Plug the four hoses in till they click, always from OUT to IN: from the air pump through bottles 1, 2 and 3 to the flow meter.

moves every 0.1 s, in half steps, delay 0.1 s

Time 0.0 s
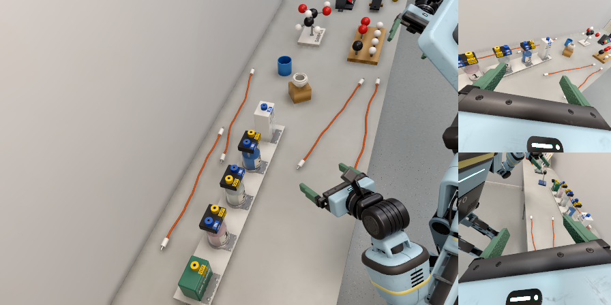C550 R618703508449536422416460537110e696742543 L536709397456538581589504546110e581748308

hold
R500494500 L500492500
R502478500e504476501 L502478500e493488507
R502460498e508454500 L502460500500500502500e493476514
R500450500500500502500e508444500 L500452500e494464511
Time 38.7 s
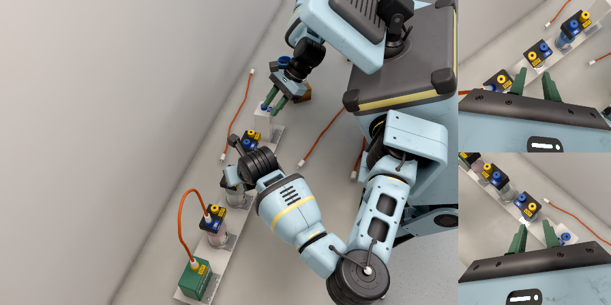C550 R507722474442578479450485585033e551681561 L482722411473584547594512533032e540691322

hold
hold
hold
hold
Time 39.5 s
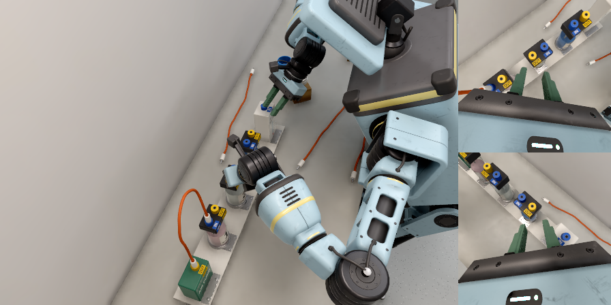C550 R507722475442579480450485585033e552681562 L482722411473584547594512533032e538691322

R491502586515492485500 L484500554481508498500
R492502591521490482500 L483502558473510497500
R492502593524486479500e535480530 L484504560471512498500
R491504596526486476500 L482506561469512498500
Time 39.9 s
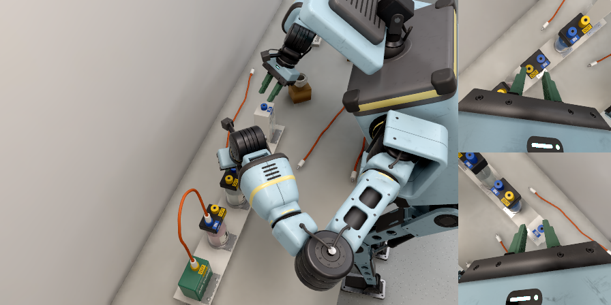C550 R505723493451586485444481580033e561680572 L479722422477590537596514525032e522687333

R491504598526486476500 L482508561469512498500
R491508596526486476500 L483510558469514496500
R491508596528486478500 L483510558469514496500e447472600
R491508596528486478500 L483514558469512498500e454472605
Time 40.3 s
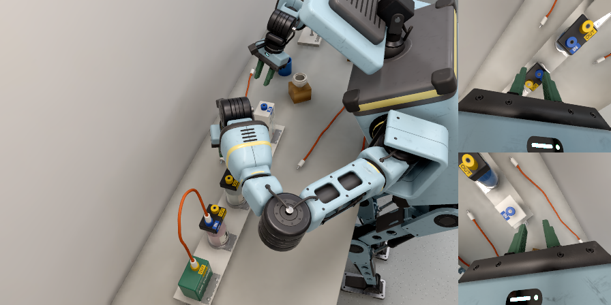C550 R503724514468595499432478570033e566678577 L475724436482597517598516512032e506681353

R491510596526488476500 L483516558471512498500e462478605
R490514594526488476500 L483520556471512498500
R490516594526486478500 L483522556469514498500
R490518594528486478500 L484526554469514498500
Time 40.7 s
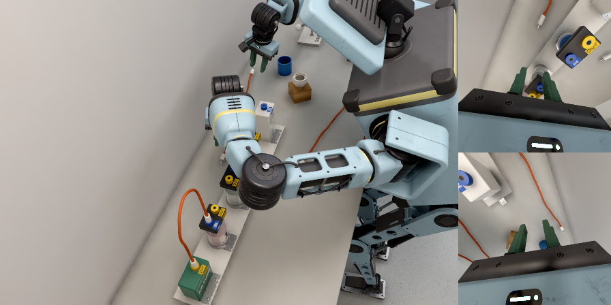C550 R501726535485598516422478558033e567677578 L471728448485599496599515499032e497676376

R490520594528486478500e495492493 L484530552469512498500
R489524590526486476500 L484534550469512498500
R489528590526486476500 L485538548471514496500
R491536587526486476500 L488544541471514496500
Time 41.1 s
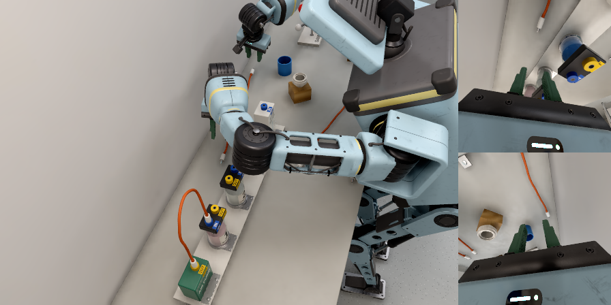C550 R499730556499594534413482545033e566676576 L467734460486596474598510486032e495677400

R491540586526486478500 L489546537471512498500
R490548582526486478500 L490552533471512500500
R491556577526488478500 L491556528475512499500
R491570569521490484500 L493562524484508499500
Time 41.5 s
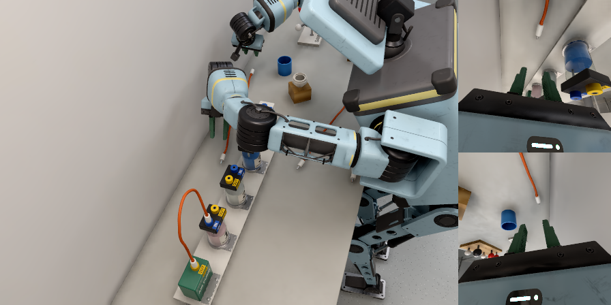C550 R497739575510585552406491533033e562680574 L465744468486588454597503475032e498684422

R494582560514492489500 L494566520492504500500
R496582542509496494500 L496562513
R496574523 L497552507
R498554511 L498536500
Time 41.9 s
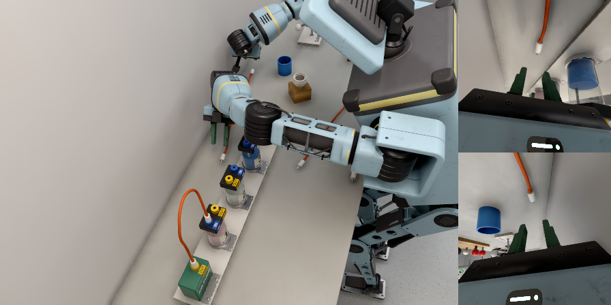C550 R496755588516576563404497527033e559690571 L463758473485584448596499471032e502693433

R498534502 L500524502
R500516500
R500508500 L500504500
hold
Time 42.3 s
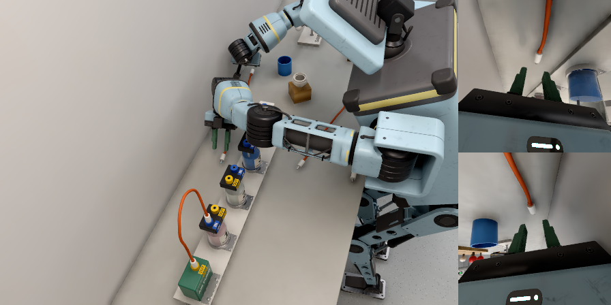C550 R495764590515576563404497527033e558694570 L463764473484584448596500471032e502697434

hold
hold
R498512502 L500512500500498500500
R497526507 L502526500500496500500
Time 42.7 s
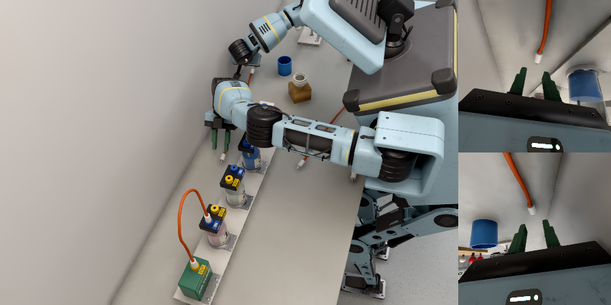C550 R495764590515576563404497527033e558695570 L463764473484584448596500471032e502697434

R499538506500498500500 L504538499500494500500
R499540506 L502538498
R499534504 L502534500500498500500
R500528502 L500528500
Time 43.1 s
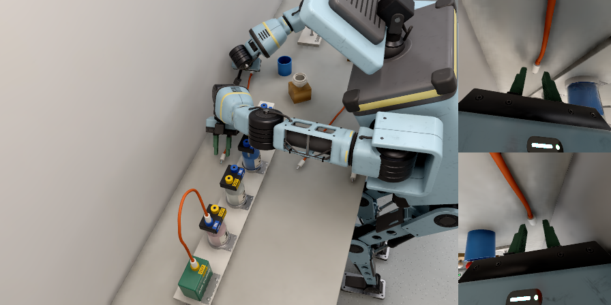C550 R495772591515576563404497526033e557699569 L464772472486584447597500474032e504702436

R500520500 L500520502
R500514500 L500512500
L500506500
hold
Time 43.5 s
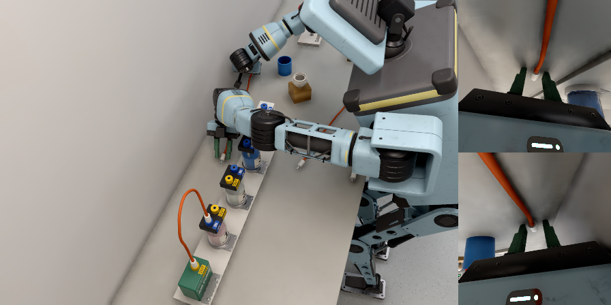C550 R495775591515576564404497526033e556701568 L464776473486584448597500474032e505705437

hold
R500508498498500500467 L498502500500500500467
hold
hold
hold
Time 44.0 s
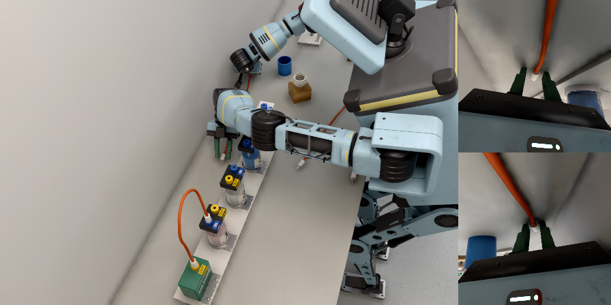C550 R496775591515576563404498526015e556701568 L464776473486584448597500474032e505705437

hold
R496508503
hold
hold
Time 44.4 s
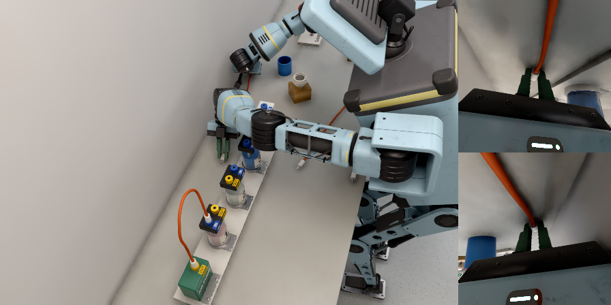C550 R495775591515576563404497526014e556701568 L464776473486584448597500474014e505705437

hold
hold
R496486501 L498480500
R498460498496500503500 L500456498504500499500
R500432492489500506500 L500434492513500502500
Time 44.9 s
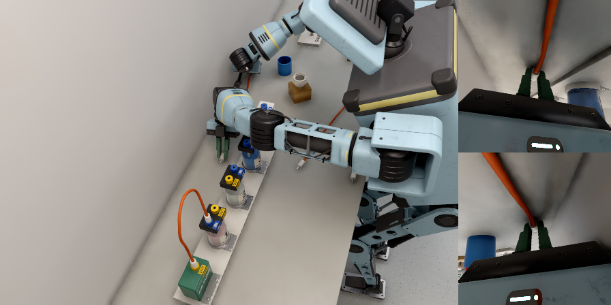C550 R495773591514576563403497526014e556701568 L463773473486584448597500474014e504704437

R502420481482500510500 L501422484521500502500
R502414469478502515500 L502416477527498505500
R502418459475502519500e537448533 L502420471532498508500
R500426449476504521500 L503428463533496512500
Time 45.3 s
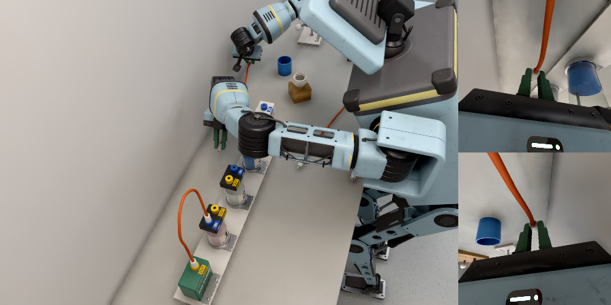C550 R495756586507585552404492527014e562691575 L464756469483591463597508475014e497691421

R500430439476506521500 L503432455533494512500
R500438429476506521500 L502438451533494512500
R500444420476506521500 L504444446535494511500
R499452414476506521500 L505452442535492509500e515482381
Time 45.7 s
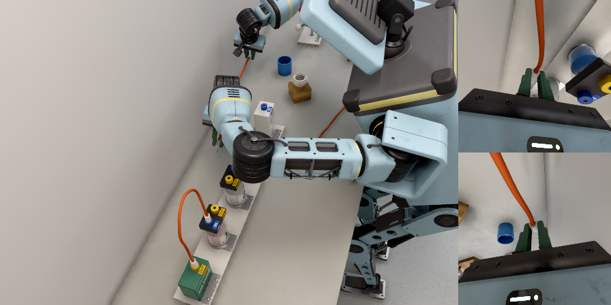C550 R495742572494593535408481534014e569683581 L464741459475596486596523483014e494681395

R498456407475508519500 L504458440533492510500
R498464400475508519500 L507464442533490510500
R498468396473508520500e500490498 L504468440532488508500
R498474396473510520500e492490491 L506474440532488508500
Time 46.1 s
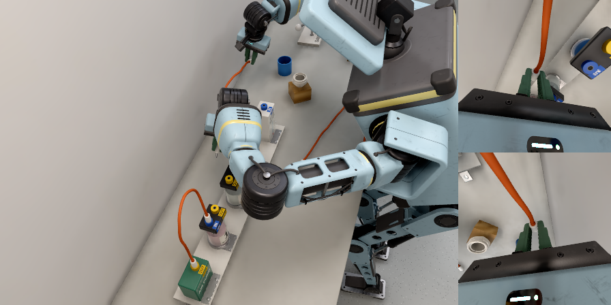C550 R495733550480596518413474543014e571680582 L466732446467594509594533498014e499679369

R495476393475510519500 L506476440532488508500
R495482391475510517500 L507482442532488506500
R495486391475512515500 L507486445529486504500
R495488393476512515500 L508488447529486504500
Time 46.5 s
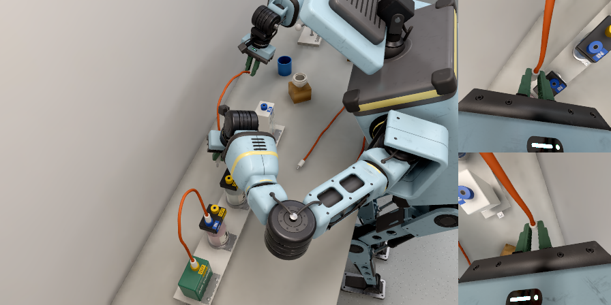C550 R494728527468595501421472555014e569679579 L467727433460588527592537515014e510683347

R495490391477512517500 L508488449529486504500
R495492391476512515500e467500470 L508492449527484503500
R493492391476512513500 L509494451527484503500
R491496394478512513500 L509494455527484503500
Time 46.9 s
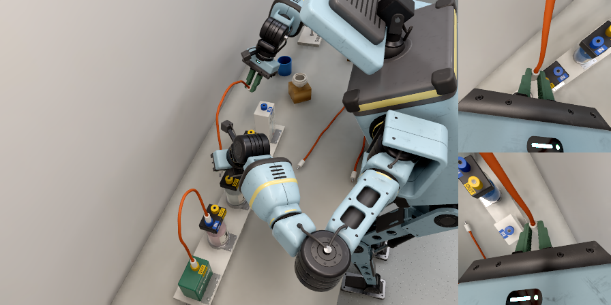C550 R493726503456589489430474567014e562680573 L469725422454579540588534534014e524688331

R493498393478512513500 L510496457527484501500
R493498393476512513500 L510498459526484499500
R491498394476512513500 L510500459524484499500
R491500392478512511500e456514435 L511500461524484497500
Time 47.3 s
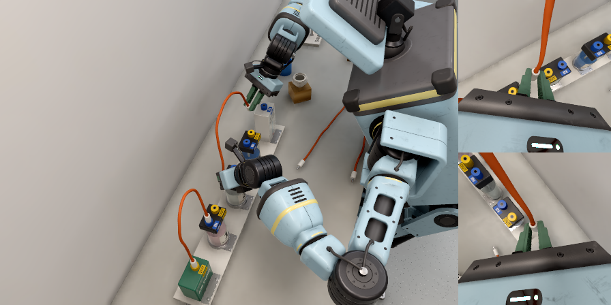C550 R491725479447582478439481577014e553683563 L471724412448570549582526551014e539692322

R491500394480514510500e460510433 L511500463524484497500
R491500394480514510500 L511502463524484497500e561510478
R491500394477512509500 L511502465524484497500e558512482
R489504394477512509500 L512504467524484495500e554514485
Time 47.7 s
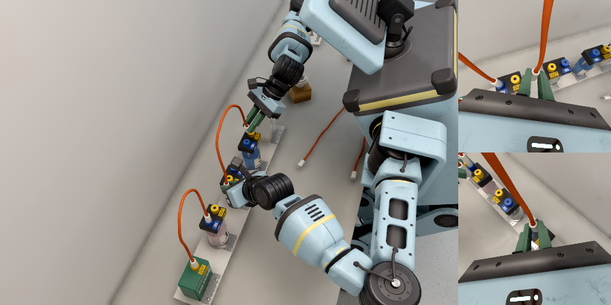C550 R489725455438573471448489585014e543686548 L474725404442561554575514564014e553694316

R489500396479510508500 L510500467520486496500e553510487
R494504407485508505500 L509504464515490495500e547508491
R495504425489506504500 L507506462511494496500e544508493
R498502447 L504502467
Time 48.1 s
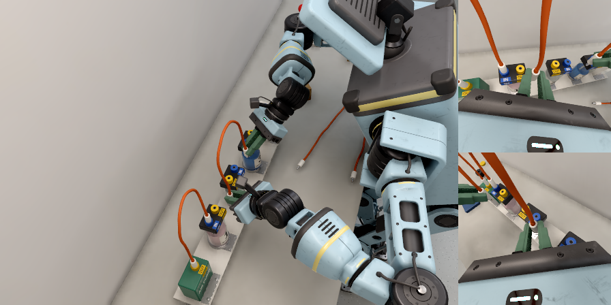C550 R487726434433566466454499589014e538691530 L476725396439555557569502572014e565697314

R500504467496500501500 L502502477502498500500
R499502484498500500500 L500500488
R499500494 L499500494
hold
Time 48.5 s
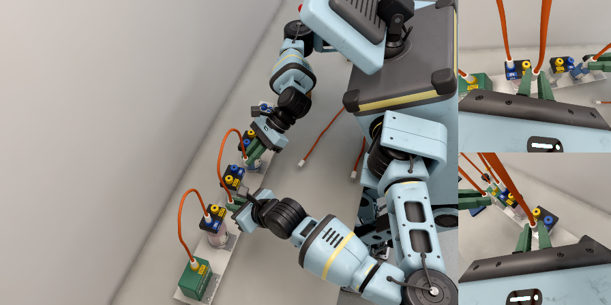C550 R487726427432565465455501589014e537693523 L476725392439554557568500573014e570698313

hold
hold
R491500504 L489500504
R479500508 L476500511
R470502512 L466502515
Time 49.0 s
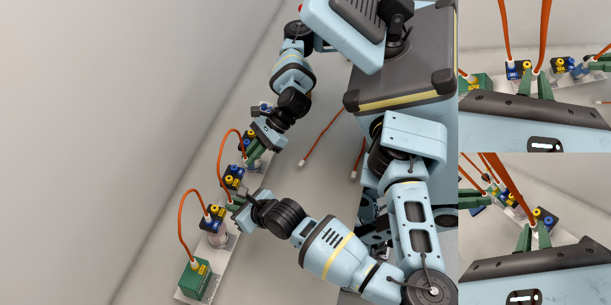C550 R486726427432564465455500589014e537693523 L475725392439554557568500573014e569697313

R468502513 L464502515
R471502510 L468502515
R477502509 L472502512500500502500
R481504508498500502500 L475502509
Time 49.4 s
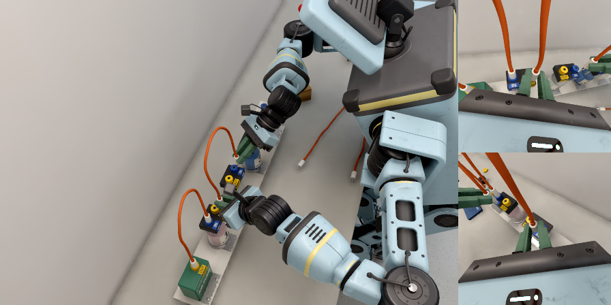C550 R480727430432565465455500589014e537693524 L468726395439555557568500573014e560696314

R485508505 L479504508
R490512502 L487508507
R496514501 L493512504
R500514500 L496514501
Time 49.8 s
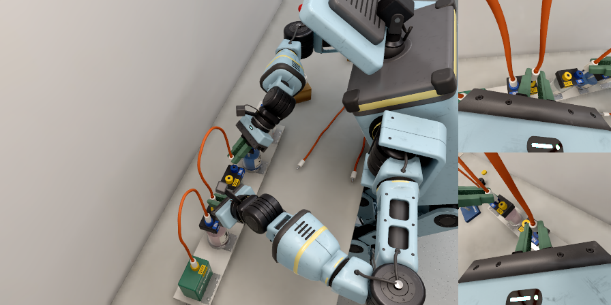C550 R476728431431564465455501589014e537695524 L463727397438554557568500573014e556695315

R502512500 L500516500
R500512500 L502516500
R500514500 L500516500
R500516500502500498500 L500516500500500498500
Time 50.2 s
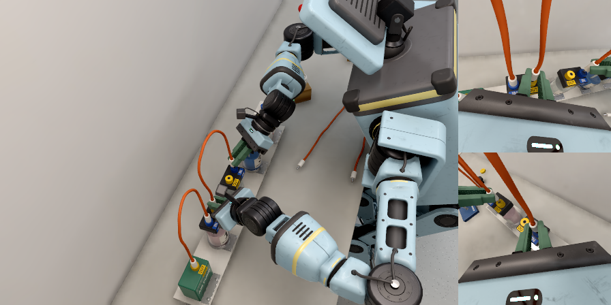C550 R476731431431564465455500589014e537697524 L463730397438554557568500573014e555695316

R500526500503500495500 L500520498497500496500
R498532500503500493500 L500528498497500495500
R498532498503500493500 L500528498497500495500
L500528498
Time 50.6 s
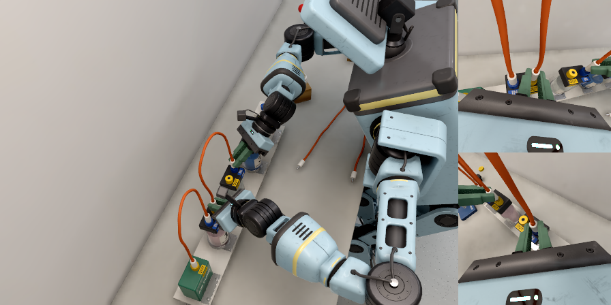C550 R477733431432564465455500589014e537698524 L463732397438554557568501573014e555695316

hold
R498526498
hold
hold
L500540498494500491500
